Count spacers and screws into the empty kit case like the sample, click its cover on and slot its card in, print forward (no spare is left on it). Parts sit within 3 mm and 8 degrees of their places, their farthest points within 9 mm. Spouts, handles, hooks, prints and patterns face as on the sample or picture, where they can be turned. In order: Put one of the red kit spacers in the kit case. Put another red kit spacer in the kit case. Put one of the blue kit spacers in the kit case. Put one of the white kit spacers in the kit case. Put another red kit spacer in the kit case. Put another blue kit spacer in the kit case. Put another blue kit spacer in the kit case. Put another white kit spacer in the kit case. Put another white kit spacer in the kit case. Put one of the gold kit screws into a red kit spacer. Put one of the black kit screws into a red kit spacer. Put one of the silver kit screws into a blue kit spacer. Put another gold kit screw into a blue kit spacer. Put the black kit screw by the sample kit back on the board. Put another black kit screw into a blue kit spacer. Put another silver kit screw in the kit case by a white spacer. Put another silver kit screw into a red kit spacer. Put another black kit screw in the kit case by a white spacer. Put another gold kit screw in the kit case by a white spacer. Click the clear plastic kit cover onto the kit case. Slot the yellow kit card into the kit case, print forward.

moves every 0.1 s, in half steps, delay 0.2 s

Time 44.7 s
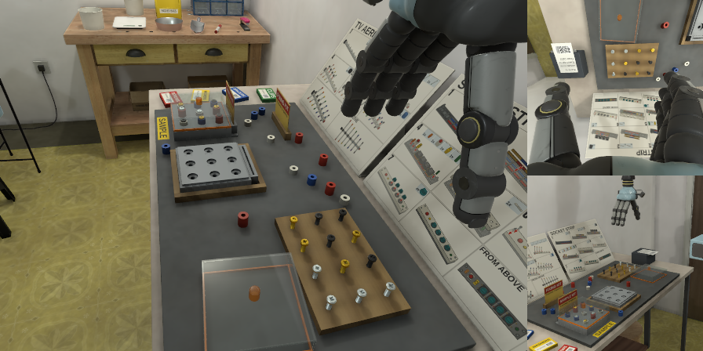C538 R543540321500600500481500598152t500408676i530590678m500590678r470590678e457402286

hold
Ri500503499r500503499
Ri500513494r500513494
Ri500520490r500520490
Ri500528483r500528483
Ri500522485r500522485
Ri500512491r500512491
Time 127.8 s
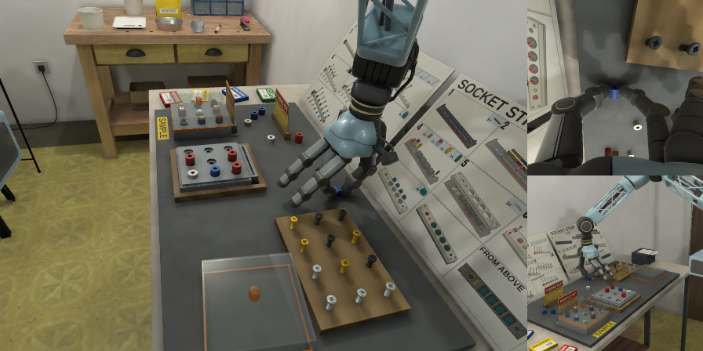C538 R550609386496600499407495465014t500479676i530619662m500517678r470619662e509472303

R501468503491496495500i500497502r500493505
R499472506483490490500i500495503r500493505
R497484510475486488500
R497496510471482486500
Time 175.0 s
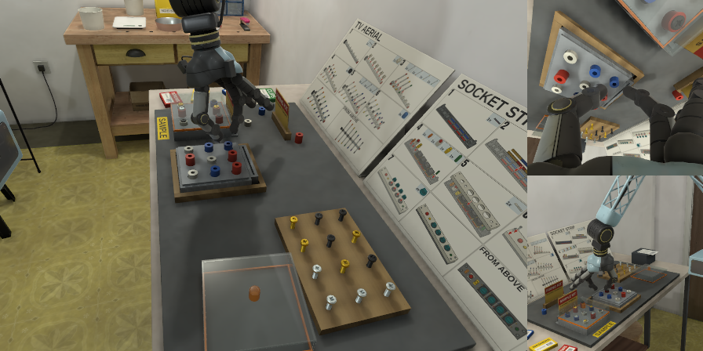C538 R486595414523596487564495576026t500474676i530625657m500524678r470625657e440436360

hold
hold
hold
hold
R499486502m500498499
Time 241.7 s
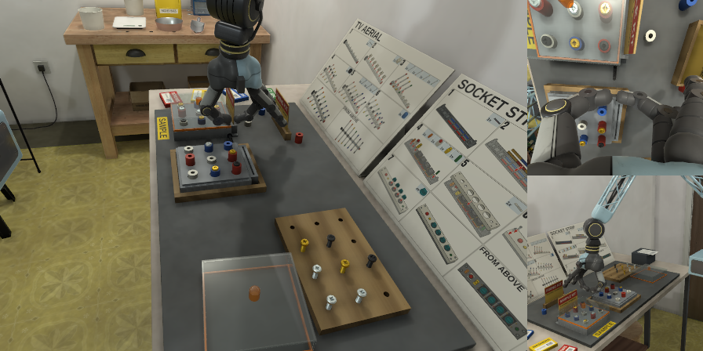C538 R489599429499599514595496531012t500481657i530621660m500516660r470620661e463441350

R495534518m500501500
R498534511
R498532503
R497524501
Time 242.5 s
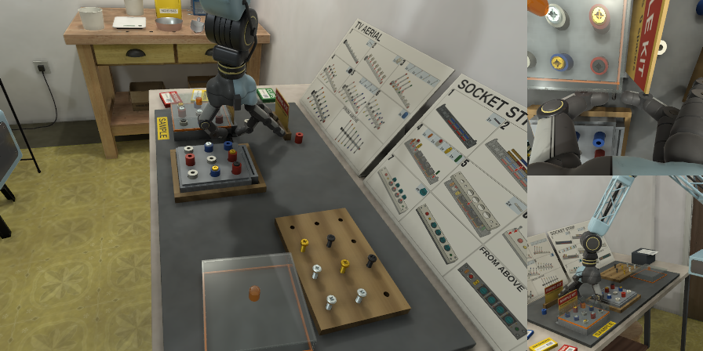C538 R488611434500599515595495530019t500478658i530625657m500520660r470625657e464449359

hold
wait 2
R501504498
R501510498
R500512500
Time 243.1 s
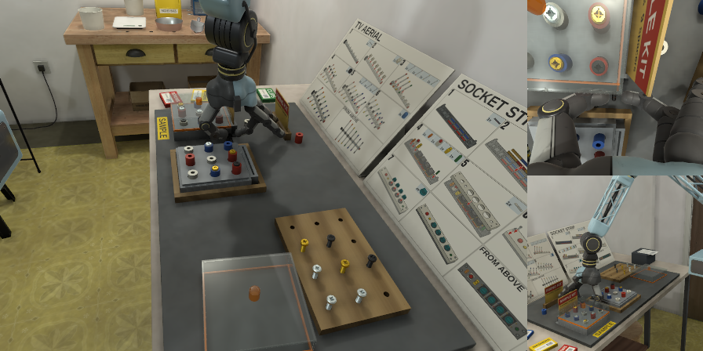C538 R488611433500599515595495530018t500478658i530625657m500520660r470625657e465450359

R500510500
R500506500
R500504500
hold
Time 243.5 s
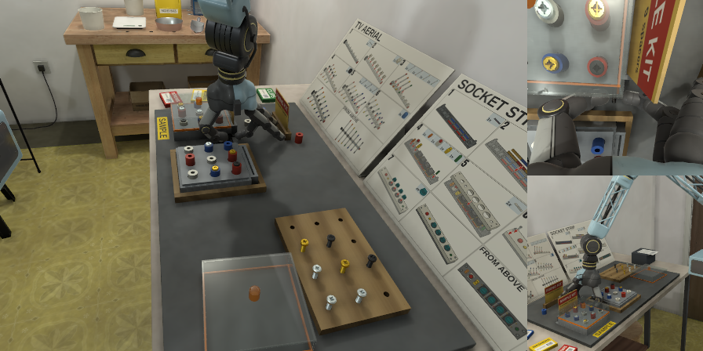C538 R488613433500599515595495530018t500478658i530625657m500520660r470625657e465451360

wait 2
Rt500503500m500496500
Rt500505500m500495500
Rm500495500
Rt500504500m500495500
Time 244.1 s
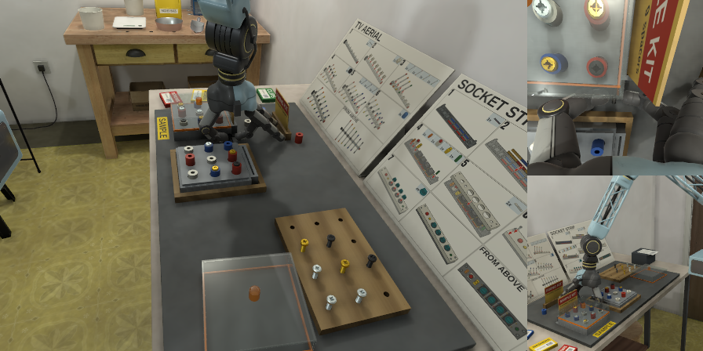C538 R488614434500599515595495530016t500480658i530625657m500518660r470625657e465451360

Rt500503500m500495500
Rt500503500m500495500
Rt500504500m500495500
Rt500504500m500495500
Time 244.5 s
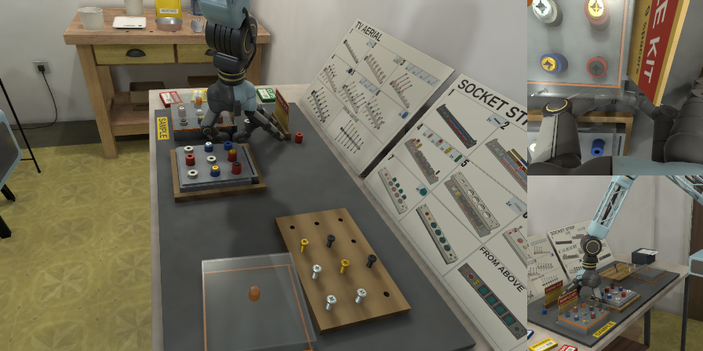C538 R488614434500599515595495530005t500484658i530625657m500512660r470625657e465451360

Rt500504500
Rt500500499m500499499
Rt500501498i500498501m500496497r500498502
Rt500502497i500494505m500495496r500494505
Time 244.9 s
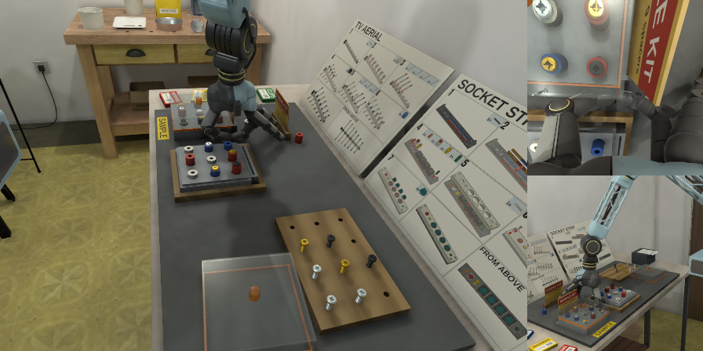C538 R488614434500599515595495530000t500487659i530625657m500509661r470625657e465451360

Ri500493506m500495497r500493506
Ri500492506r500492506
Rt500503499i500492506m500495498r500492506
Ri500492506r500492506
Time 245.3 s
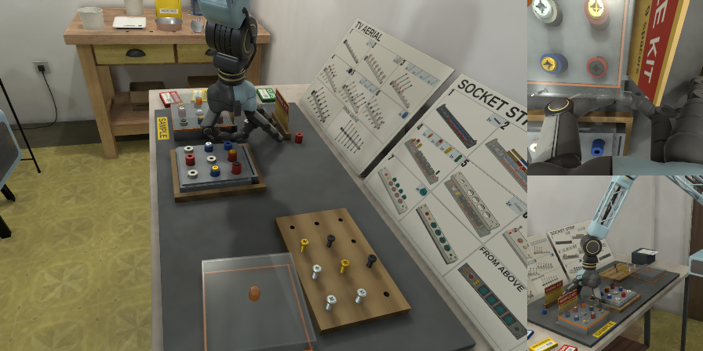C538 R488614434500599515595495530000t500486658i530619662m500508660r470619662e465451360

Ri500492505r500492505
Ri500492505r500492505
R498502499t500503498i500493504r500492505
Ri500493504r500492505
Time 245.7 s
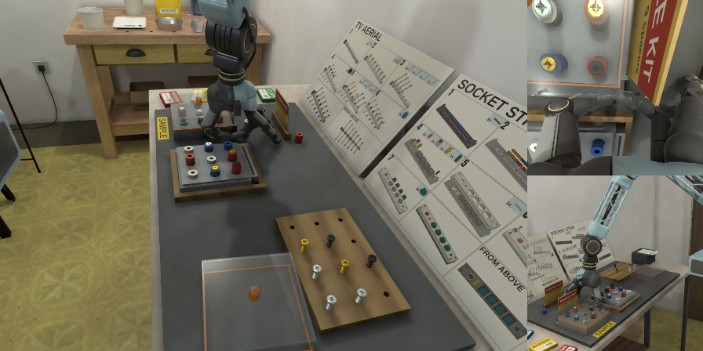C538 R488614434501599515595495530000t500486658i530609669m500508660r470613667e465451360

hold
R498500499
R499498497
R499496495r500492505
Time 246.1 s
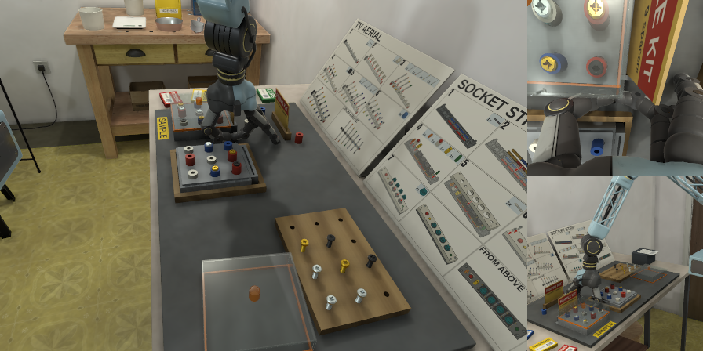C538 R488614434501599515595494530000t500486658i530602673m500508660r470611668e464451360

R501496491
R503498490
R503498490
R503498490
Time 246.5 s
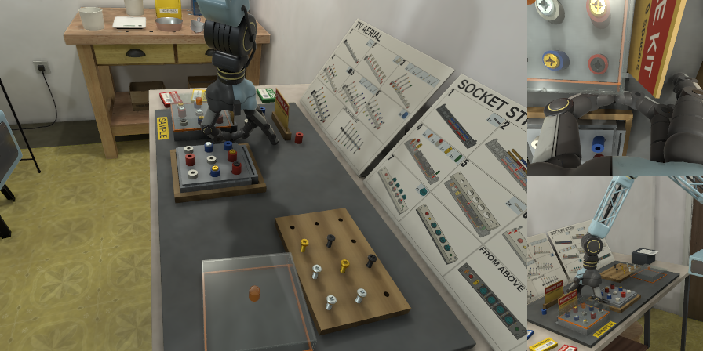C538 R488613432501599515595495530000t500486658i530601673m500508660r470607670e465450359

R503498490
R502498492i500499500r500496502
hold
R501500498
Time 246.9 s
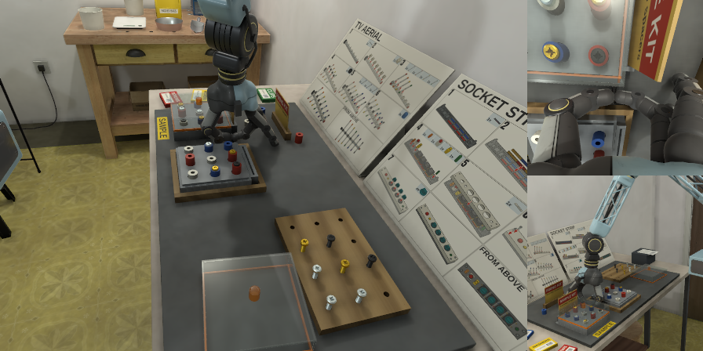C538 R489612430501599515595495530000t500486658i530601673m500508660r470605672e465449358

Rr500496502
hold
hold
R498488499
R499472497
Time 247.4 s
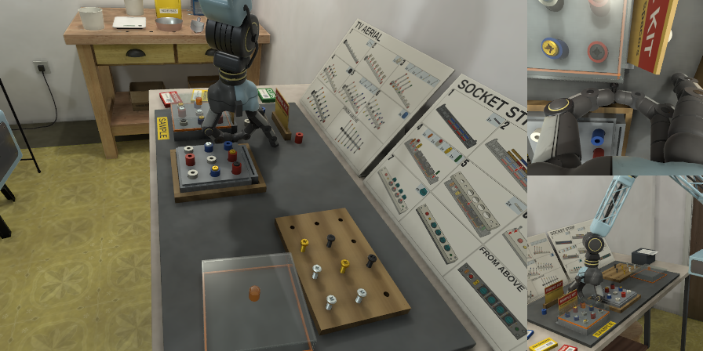C538 R489612430501599515595495530000t500486658i530600674m500508660r470603672e465449358

R501446498
R501424498
R500406500e479452451
R503402495
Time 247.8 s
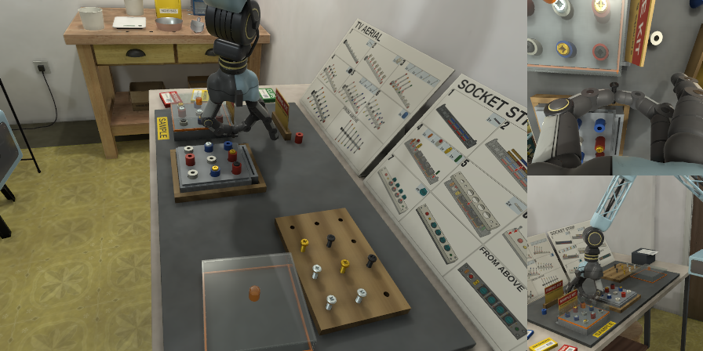C538 R489601430500599515595495530000t500486658i530600674m500508660r470600674e462442352

R524418474497500501500
R541442452495500501500
R556472435493500500500
R563492426493500500500
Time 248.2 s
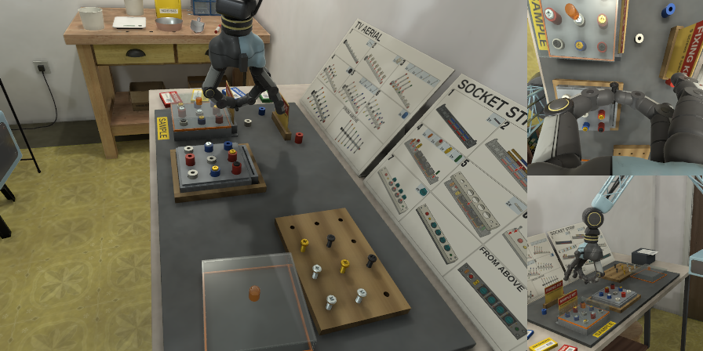C538 R494584424501599513595495530000t500486658i530600674m500508660r470600674e459433341

R567500423493502500500
R569500420493502500500
R566500420493500500500
R566500420493500500500
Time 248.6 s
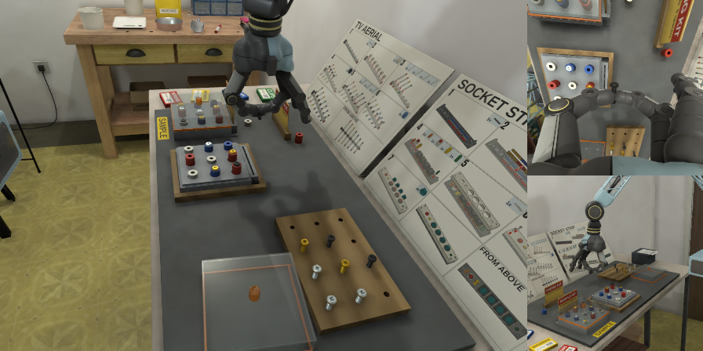C538 R508583408500600508596497529000t500486658i530600674m500508660r470600674e463432333

R568500421493502500500
R565504422493502500500
R561518426493502500500
R552536438493500500500
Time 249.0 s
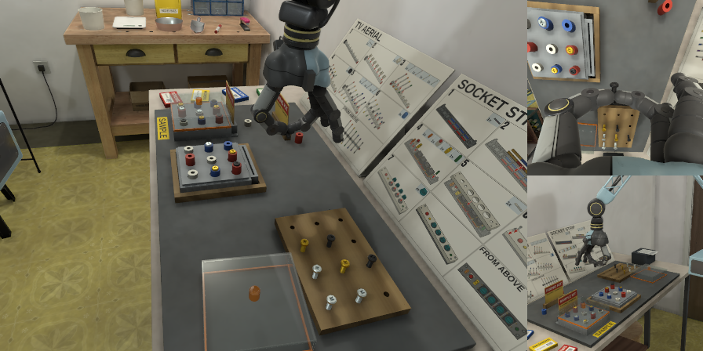C538 R522583390500600504596499528000t500486658i530600674m500508660r470600674e469433326

R534564462496500500500
R512584486e545542519
R501582498e539542525
R500570500e529538526
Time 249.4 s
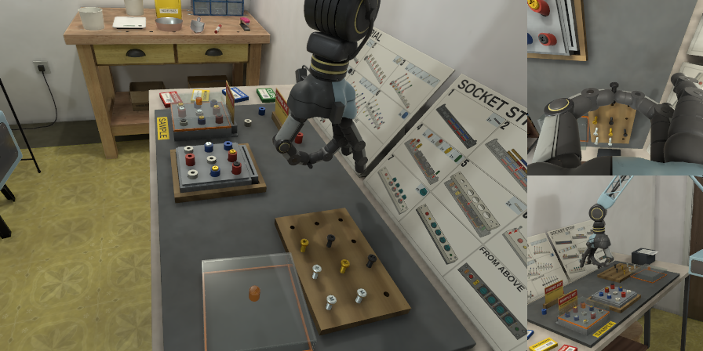C538 R530596381499600500596501528000t500486658i530600673m500508660r470600674e478440326

R498556499e520530521
R497544501e516524516
R497532501e511518513
R500522500e508514509
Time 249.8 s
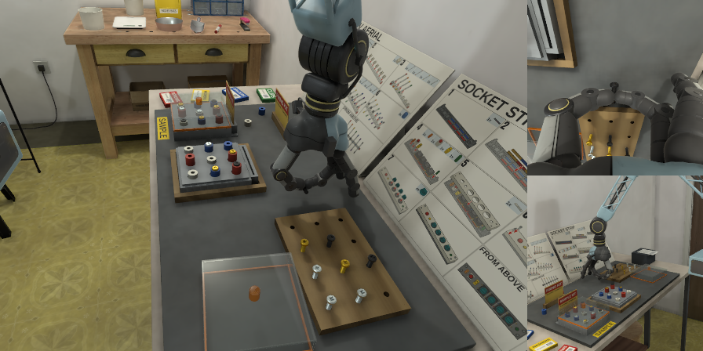C538 R530609381499600500596501528000t500486658i530600673m500508660r470600674e483447330

R500516500e506510506
R500510500e504506505
Re506506501
hold
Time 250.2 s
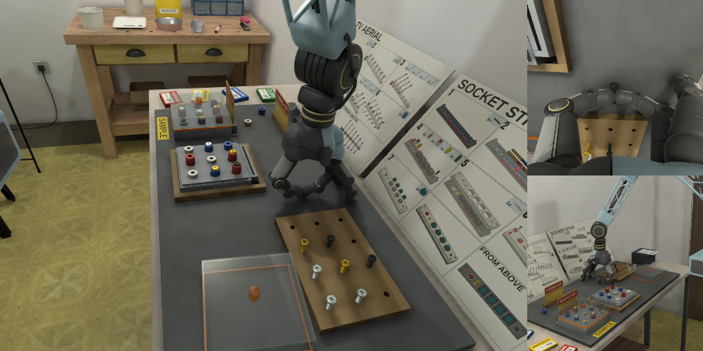C538 R530612381501600501596499528000t500486658i530600673m500508660r470601673e484449332

hold
Rt500501499m500497498
Rt500501500m500499500r500501500
Rt500499500m500501500r500501500
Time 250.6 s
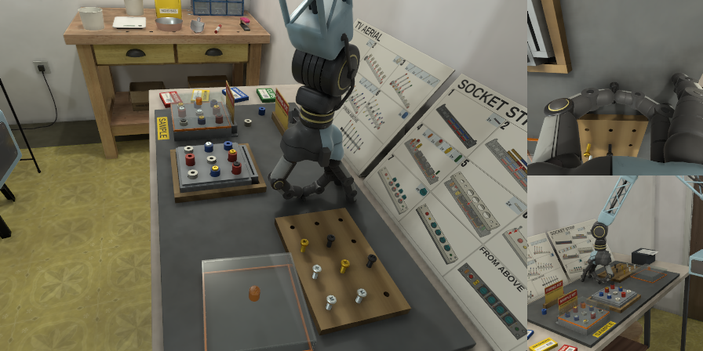C538 R530612382502600501596498528000t500486658i530600673m500508660r470600673e483448333

Rr500499500
Rt500498500m500502500r500499500
Rt500498500m500502500
Rt500495500i500502499m500506500r500501500
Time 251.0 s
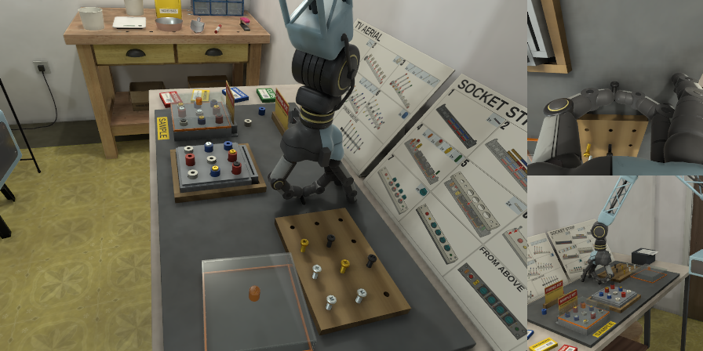C538 R530612382502600501596498528000t500486658i530600673m500509660r470601673e484448332

Rt500492500i500507496m500510500r500507496
Rt500489500i500516491m500512500r500514491
R501504498498500503500i500517490r500516489
Rt500496500i500521484r500518487
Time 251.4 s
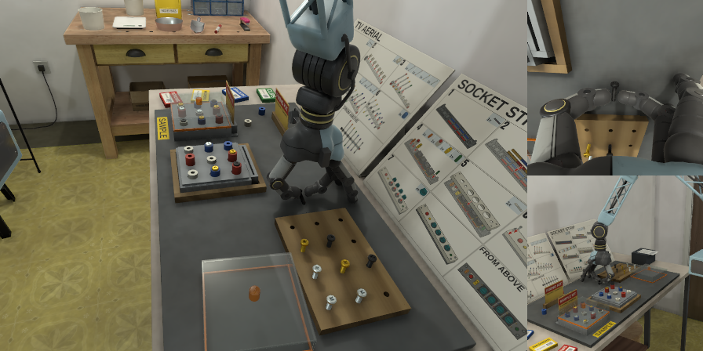C538 R530613381501600501596499528016t500479658i530608669m500518660r470608669e484449332

Ri500510491r500511491
Ri500505496m500501500
R500500500
hold
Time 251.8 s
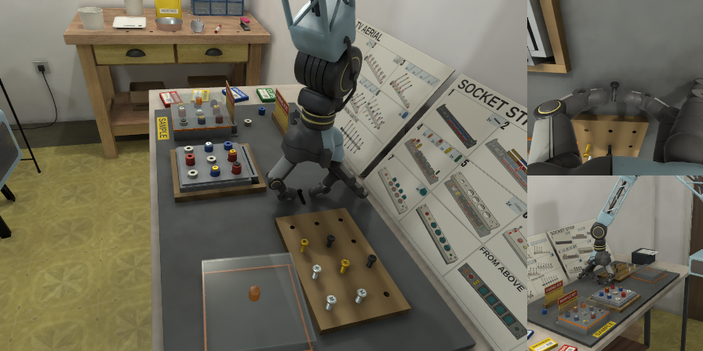C538 R530613381500600500596500528025t500474658i530624657m500523660r470622659e484449332

Rr500503497
Rr500503497
Rr500503497
Rr500503497
Rr500503497
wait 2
R500498500
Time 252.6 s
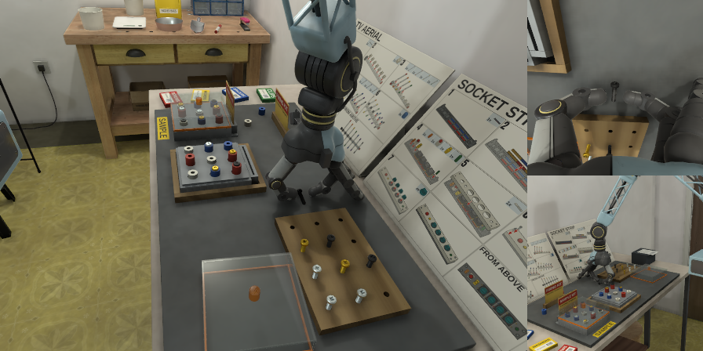C538 R530613381500600500596500528026t500474658i530625657m500523660r470616665e485449332

R499494502r500506495
R498490503
R498486508
R497484510r500505496
R496486511r500505496
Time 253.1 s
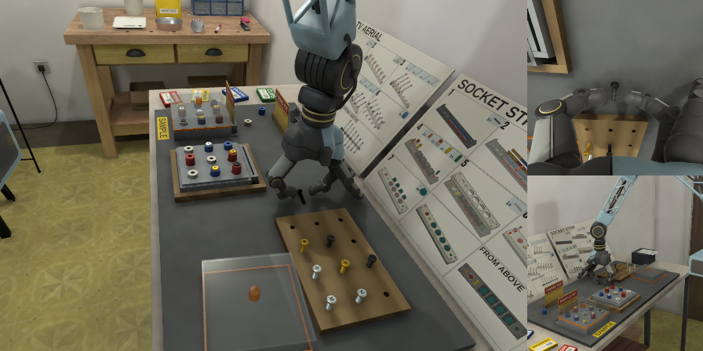C538 R530611382500600500596500528026t500474658i530625657m500523660r470618663e483448332

R496490511r500505496
R497494510r500504496
R499496506
hold
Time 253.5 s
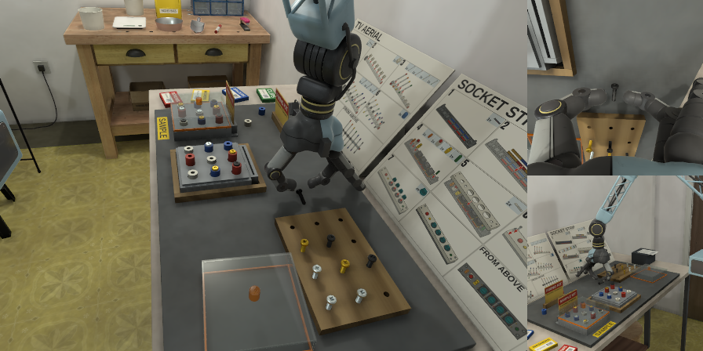C538 R529609384500600500596500528026t500474658i530625657m500523660r470622659e482447333

hold
hold
R499508502
R499514502
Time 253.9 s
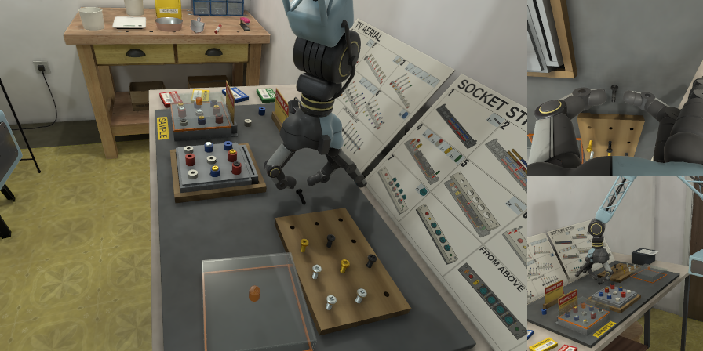C538 R529608385500600500596500528026t500474658i530625657m500523660r470624657e482447333

R501516503
R502516501
R500512500
R500510500
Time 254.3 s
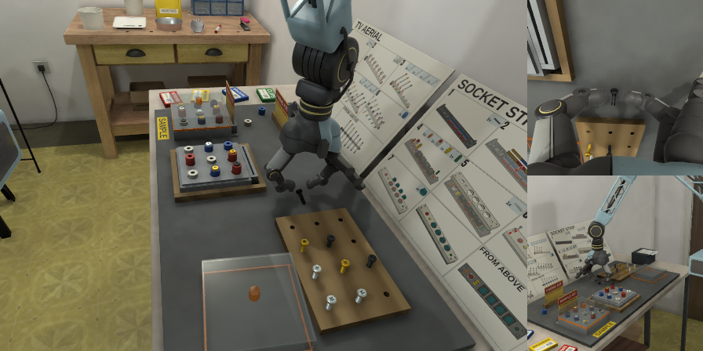C538 R529612385500600500596500528026t500474658i530625657m500523660r470624657e483449335

R500506500
R500504500
hold
Rt500504500m500496500
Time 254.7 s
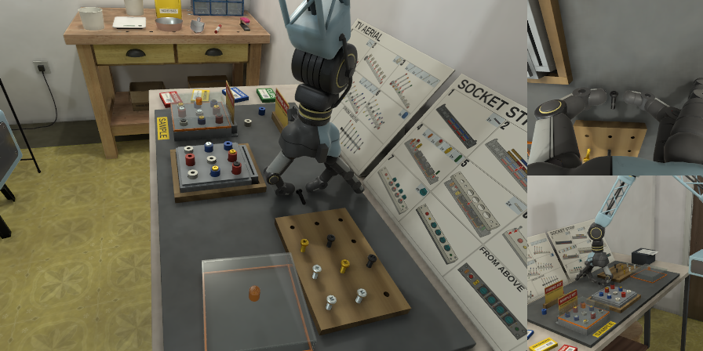C538 R529613386500600500596500528026t500474658i530625657m500523660r470624657e484450335

Rt500505500m500495500
Rt500505500m500495500
Rt500504500m500495500
Rt500503500m500495500
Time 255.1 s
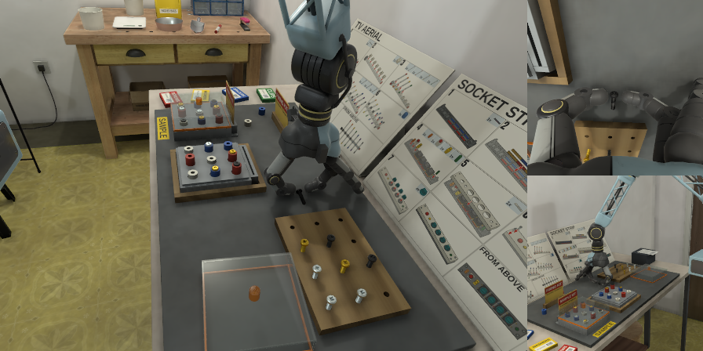C538 R529613386500600500596500528018t500478658i530625657m500519660r470624657e484450335

Rt500503500m500495500
Rt500504500m500494500
Rt500504500m500494500
Rt500500499m500499499
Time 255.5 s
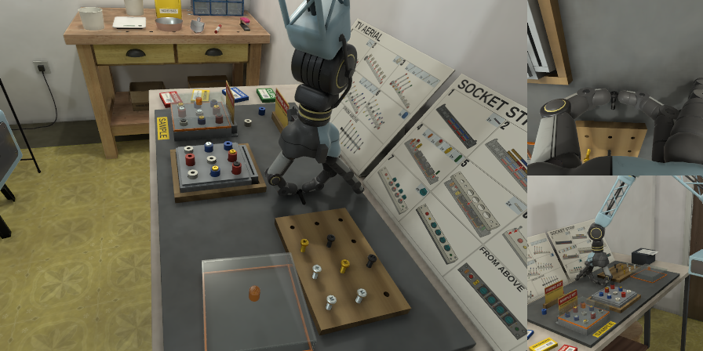C538 R529613386500600500596500528009t500482659i530625657m500514661r470624657e484450335

Rt500501498i500498502m500497497r500498502
Rt500502497i500494505m500495496r500493506
Rt500502498i500493506r500493506
Rt500503499i500493506m500495498r500492506
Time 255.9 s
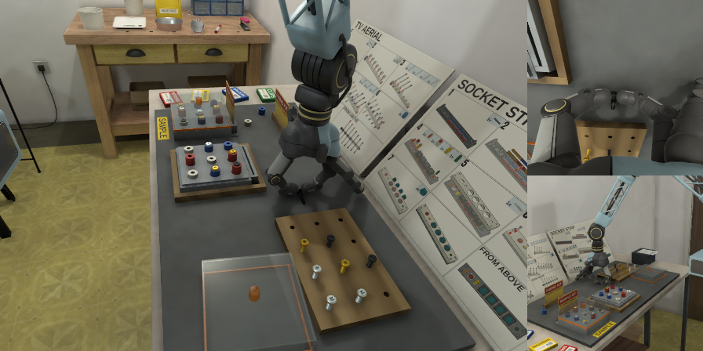C538 R529613386500600500596500528007t500482658i530623659m500512660r470622659e484450335

Ri500492506r500492506
Ri500492506r500492506
Rr500492505
Ri500494504r500492505
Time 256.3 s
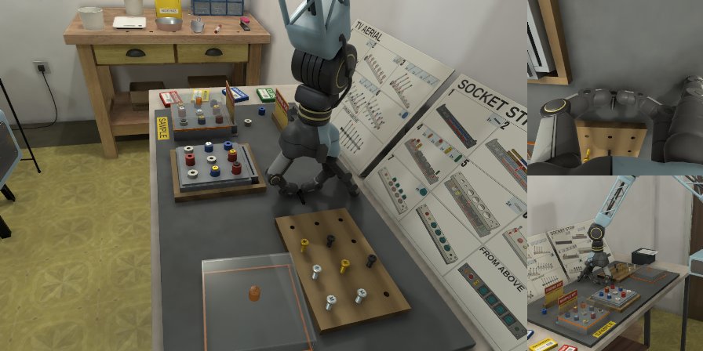C538 R529613386500600500596500528007t500482658i530614666m500512660r470613666e484450335

R498502499r500492505
R498500499r500492505
R498496499i500495503r500492505
R498492499
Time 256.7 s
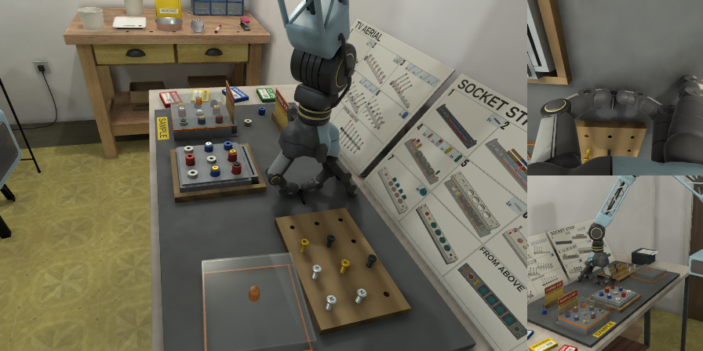C538 R529613386501600500596499528007t500482658i530610668m500512660r470609669e483450335

R498488499
R500484500i500496502r500495502
R500480500
R500480500
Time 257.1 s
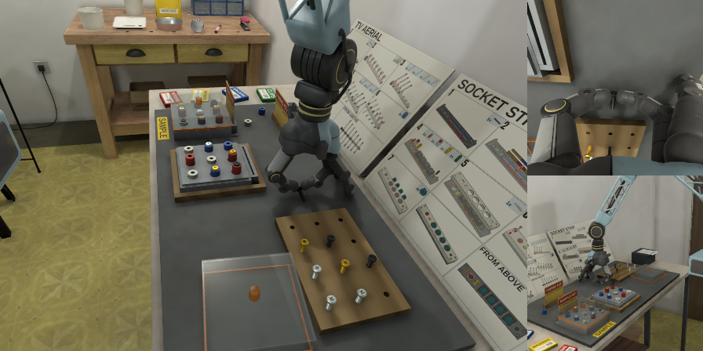C538 R529610386500600500596500528007t500482658i530606671m500512660r470602673e483448334

R500482500i500496502
R501486498
hold
R500498500
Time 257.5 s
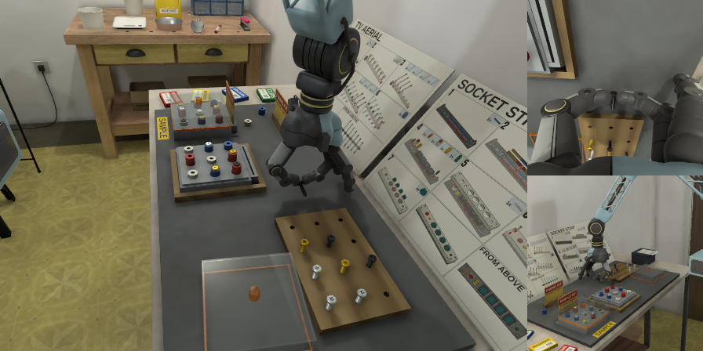C538 R529607386500600500596500528007t500482658i530601673m500512660r470600673e481446333

hold
hold
R501486498
R502470497501500498500
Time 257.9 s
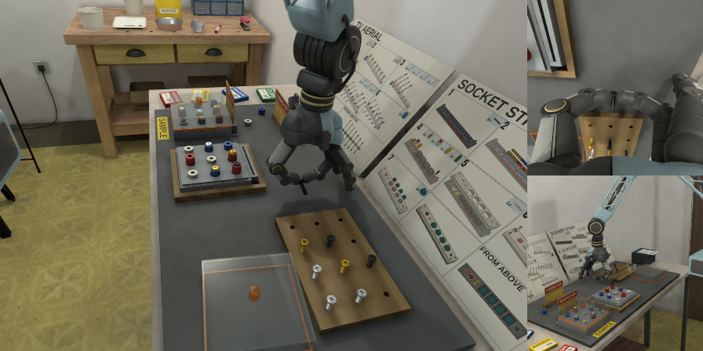C538 R529606386500600500596500528007t500482658i530600674m500512660r470600673e481446333

R508454491502500497500
R513450482500500496500
R520464472500500496500
R525484468
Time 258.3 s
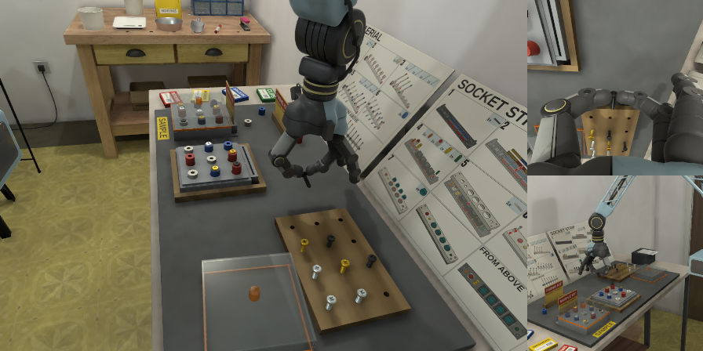C538 R531598384502600501596497528007t500482658i530600674m500512660r470600673e477441329

R523500472501500498500
R515506481
R509506489
R506506494
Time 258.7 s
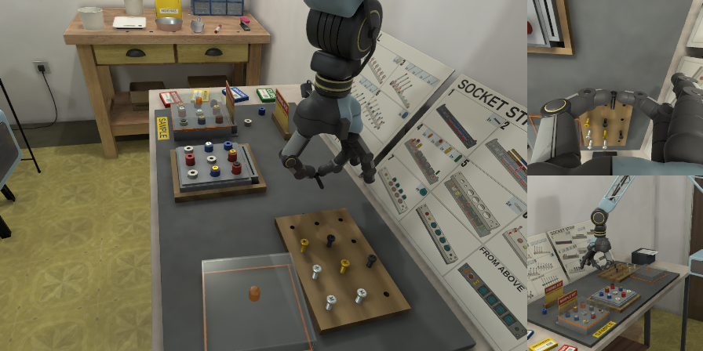C538 R535596378504600501596496528007t500482658i530600674m500512660r470600673e478440325

hold
hold
hold
R500500500503500499500t500502499r500501500
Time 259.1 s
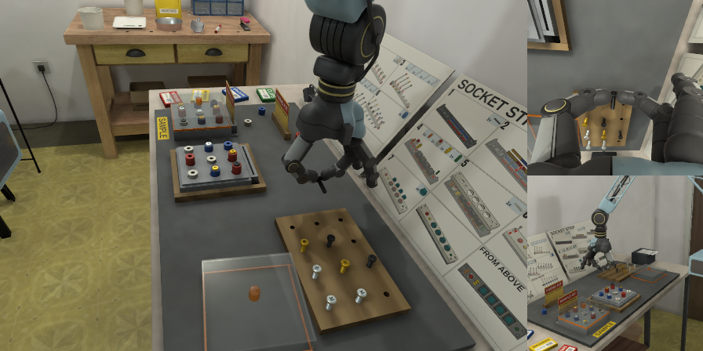C538 R536597377504600501596496528007t500482658i530600674m500512660r470600673e478440325

R500502500506500501500i500502499m500496498r500502499
R499504497508500502500i500503498r500503499
R499506497510500503500i500505497r500504498
R500504500510500503500i500505497m500497498r500504498
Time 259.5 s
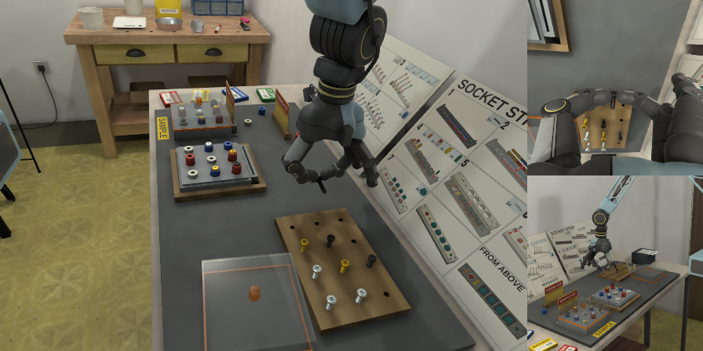C538 R536598377503600505596495528007t500482658i530602673m500512660r470602673e480440323

R501504498509500505500i500504498r500504498
R501504498509500505500i500503498r500504498
R501506498510500503500i500503498r500503498
R499506497510500503500
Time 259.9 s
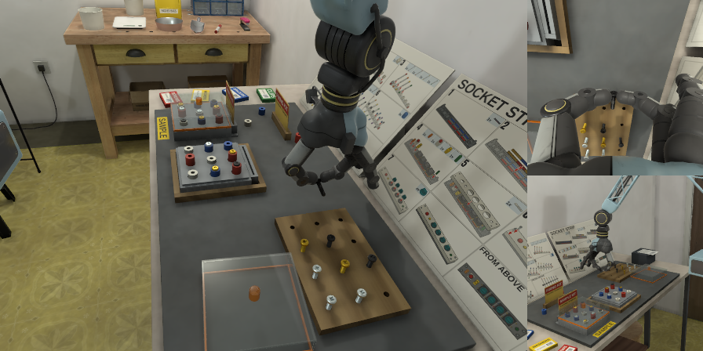C538 R536599377500599511596496528007t500482658i530607670m500512660r470607670e483441317

R498506499510500503500i500502499r500501499
R501504498510500503500r500502499
R500504500510500503500
R501504498510500503500
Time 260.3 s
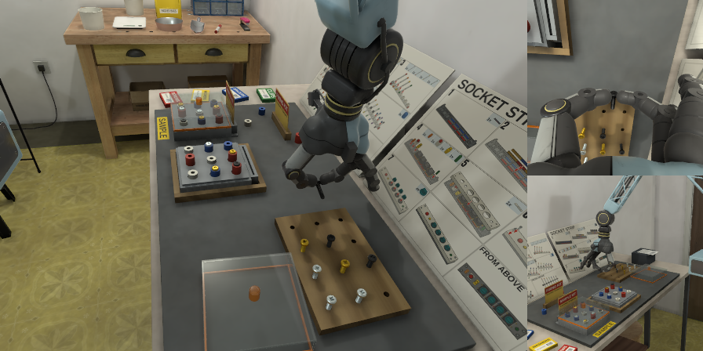C538 R536600377498598518596497528007t500482658i530609668m500512660r470609669e487443311

R501504498510500503500
R501504498509500505500
R498506499509500505500
R500506500510500503500
